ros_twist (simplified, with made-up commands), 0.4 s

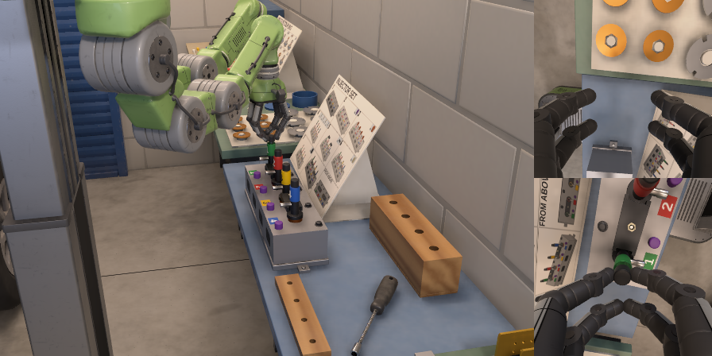R 381 284 185, 0 0 -100, -96 -26 0, 13, tips 19 -15 146, 18 14 146, -18 7 144, -18 -7 144. L 389 568 198, 0 0 -100, 100 9 0, 55, tips 18 36 147, 18 -36 146, -18 -36 147, -18 37 146. Base. Camera 131 -1096 682, 16 90 -41, 98 -18 -2

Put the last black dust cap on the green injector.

right_twist: {linear: {x: 0.000, y: -0.001, z: -0.014}, angular: {x: 0.00, y: 0.00, z: 0.00}}
right_gripper: {position: 0.000}
right_thumb: {thumb_x: 0.000, thumb_y: 0.000, thumb_z: 0.000}
right_index: {index_x: 0.000, index_y: 0.000, index_z: 0.000}
right_middle: {middle_x: 0.000, middle_y: 0.000, middle_z: 0.000}
right_ring: {ring_x: 0.000, ring_y: 0.000, ring_z: 0.000}
left_twist: {linear: {x: 0.000, y: 0.000, z: 0.000}, angular: {x: 0.00, y: 0.00, z: 0.00}}
left_gripper: {position: 0.055}
left_thumb: {thumb_x: 0.000, thumb_y: 0.000, thumb_z: 0.000}
left_index: {index_x: 0.000, index_y: 0.000, index_z: 0.000}
left_middle: {middle_x: 0.000, middle_y: 0.000, middle_z: 0.000}
left_ring: {ring_x: 0.000, ring_y: 0.000, ring_z: 0.000}
cmd_vel: {linear: {x: 0.000, y: 0.000}, angular: {z: 0.000}}
